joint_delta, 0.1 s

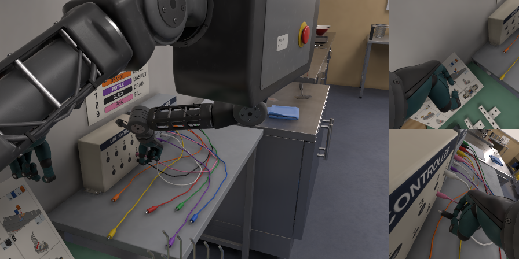R joints 9 12 -27 79 -12 -87 116, 483 -242 41, 12 18 -98, 5 -98 -18, 0, tips 17 38 106, 20 53 108, 6 44 63, -10 42 56. L joints -8 69 -23 142 33 -75 58, 334 258 266, -21 0 -98, -98 1 21, 8, tips 17 -30 107, 18 -64 108, 6 -44 74, -10 -40 66. Torso joints 630. Base. Camera -306 647 672, 50 -77 -39, -84 -55 0

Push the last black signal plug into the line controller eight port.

R506497500492502500497500t502513493i501490493m500500500r500499500 L500500500500500500500501t500501500i500500500m500500500r500500500
